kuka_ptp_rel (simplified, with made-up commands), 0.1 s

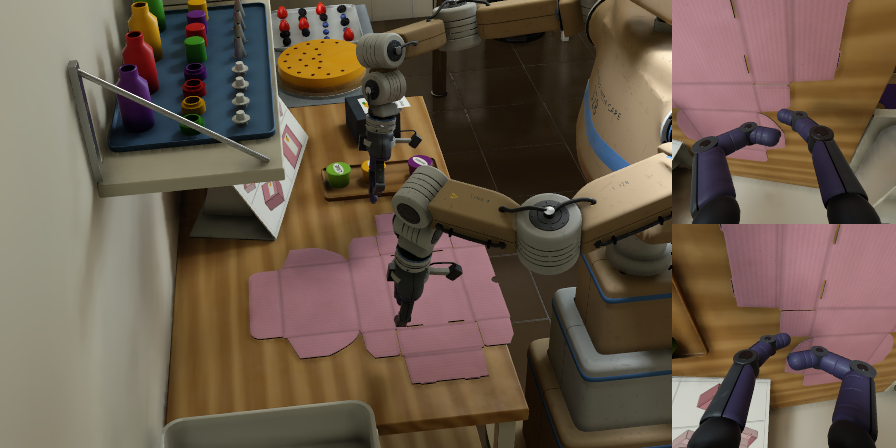R joints 77 23 -72 66 -83 -14 37, 502 -197 98, 14 18 -97, -3 98 17, 0, tips 0 0 146, 0 12 108. L joints 79 21 -75 65 -82 -13 40, 502 184 100, 14 -17 -98, 2 99 -17, 0, tips 0 0 147, 0 -12 108. Torso joints 527. Base. Camera 660 1454 1237, -4 -81 -59, -99 9 -6

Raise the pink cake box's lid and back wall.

R: PTP_REL {A1 -0.42, A2 1.48, A3 -1.97, A4 0.43, A5 4.47, A6 2.28, A7 -2.87}
L: PTP_REL {A1 0.07, A2 1.35, A3 -2.30, A4 4.80, A5 1.60, A6 0.68, A7 4.69}
